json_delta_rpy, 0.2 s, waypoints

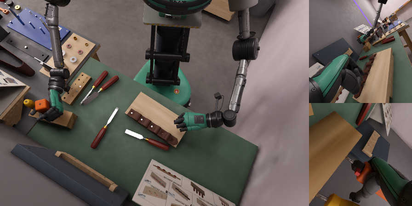R 564 -532 968, 79 -62 -1, 62 79 -2, 21, tips 17 -7 122, 18 30 92, 5 28 88, -9 28 89, -30 58 111. L 519 48 929, 3 -50 -87, -6 86 -50, 0, tips 21 -44 81, 18 -48 124, 6 -44 74, -10 -40 66, -22 -39 60. Base. Camera 718 -75 1732, -33 2 -94, -6 100 4

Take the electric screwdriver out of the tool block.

{"right": {"position": {"x": -1.3, "y": 1.6, "z": -11.4}, "rotation": {"roll": 0.4, "pitch": -1.3, "yaw": 0.1}, "grip": 0.04, "thumb": {"thumb_x": -2.9, "thumb_y": 10.8, "thumb_z": 2.2}, "index": {"index_x": -1.1, "index_y": -4.9, "index_z": -8.0}, "middle": {"middle_x": -0.1, "middle_y": -4.0, "middle_z": -12.5}, "ring": {"ring_x": 0.9, "ring_y": -5.2, "ring_z": -11.3}, "little": {"little_x": 3.6, "little_y": -4.1, "little_z": -0.8}}, "left": {"position": {"x": 0.6, "y": -0.7, "z": -0.3}, "rotation": {"roll": 0.3, "pitch": -0.1, "yaw": 0.0}, "thumb": {"thumb_x": 0.4, "thumb_y": -1.1, "thumb_z": 0.2}, "index": {"index_x": -0.8, "index_y": -0.4, "index_z": -0.2}, "middle": {"middle_x": 0.0, "middle_y": 0.0, "middle_z": 0.1}, "ring": {"ring_x": 0.2, "ring_y": 0.3, "ring_z": 0.3}, "little": {"little_x": 0.2, "little_y": -0.2, "little_z": 0.4}}, "base": {"forward": -0.5, "left": 0.2, "turn_left": 0.0}}
